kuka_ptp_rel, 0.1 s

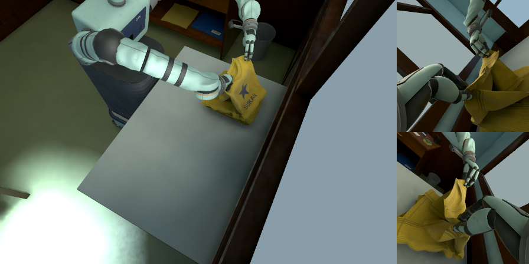R joints 144 46 -145 76 -142 -54 -72, 637 -86 202, 4 16 -99, 26 95 17, 0, tips 13 32 106, 18 44 106, 4 44 106. L joints 114 72 -104 93 15 24 74, 649 112 200, 29 -53 -80, -39 69 -60, 0, tips 13 -32 106, 19 -44 106, 3 -43 107. Torso joints 126. Base. Camera 791 -589 912, -20 38 -91, 88 48 1

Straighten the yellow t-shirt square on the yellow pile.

R: PTP_REL {A1 -0.50, A2 -0.27, A3 0.47, A4 -2.18, A5 0.66, A6 -1.35, A7 1.31}
L: PTP_REL {A1 1.31, A2 -0.65, A3 -0.90, A4 -1.48, A5 -0.62, A6 1.11, A7 1.08}
L: GRIP(0.6)
